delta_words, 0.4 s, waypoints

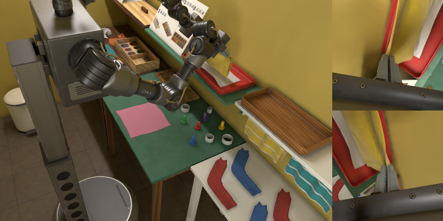R 308 611 1115, 63 70 34, 61 -72 33, 2. L 208 611 1298, 63 69 35, -61 72 -33, 2. Base. Camera 1155, 3 66 75, 100 -5 0

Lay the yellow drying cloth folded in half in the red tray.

R right 93 down 29 away 50 tipnear 2 tipleft 3 close 1 L right 94 down 28 away 50 tipnear 2 tipleft 3 close 1
